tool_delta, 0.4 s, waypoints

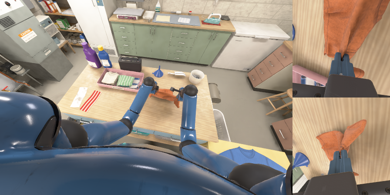R 261 668 420, 2 92 39, -19 39 -90, 2. L 78 699 504, 26 90 34, -20 40 -90, 4. Base. Camera 852, 0 85 53, 100 0 0

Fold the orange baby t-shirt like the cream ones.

R500521501500500500501 L500518500500500500496 B500499500
